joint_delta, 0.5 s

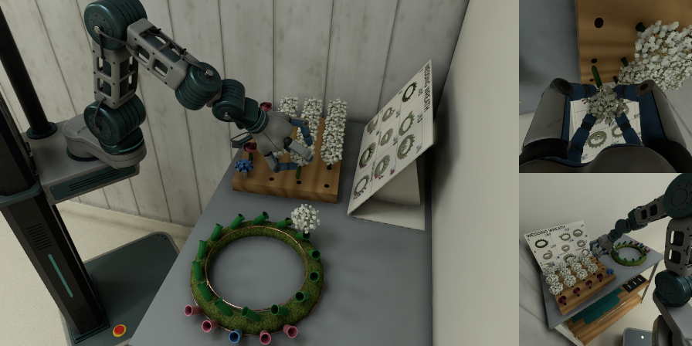R joints 69 -11 10 121 -30 15 -48, 494 -432 140, 66 -13 -74, 75 19 64, 50, tips 0 -34 156, 32 0 157, 0 35 157, -33 0 156. Torso joints 583. Base. Camera -19 -1117 796, 38 66 -65, 86 -51 -2

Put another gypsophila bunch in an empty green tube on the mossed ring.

R443532528310629779621485t500513495i477500490m500479492r520500492 B500500500
